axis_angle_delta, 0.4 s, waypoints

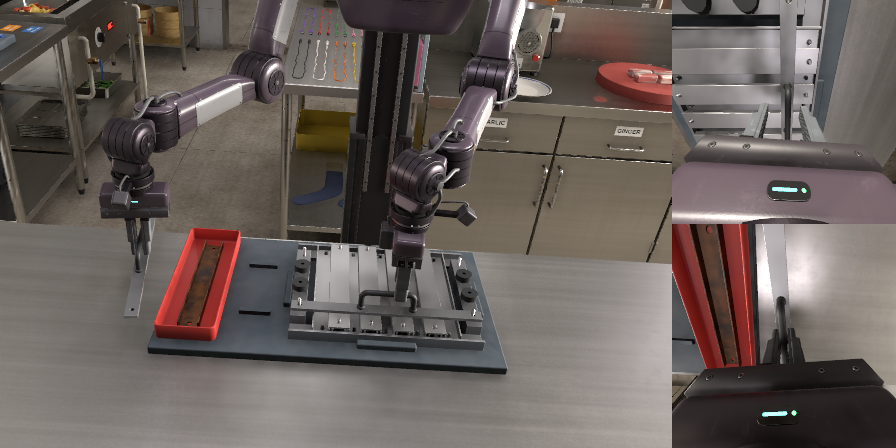R 495 -457 89, 0 0 -100, 17 -99 0, 9. L 572 5 99, 1 0 -100, 100 -8 1, 44. Base. Camera 1433 -131 739, -85 2 -52, -2 100 7

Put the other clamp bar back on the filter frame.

right position: -2.7 15.8 0.8; rotation: 0.01 0.01 1.00 28.7; gripper: 0.0
left position: -2.5 8.6 0.6; rotation: 0.02 0.01 -1.00 21.1
base: 0.0 0.0 0.0
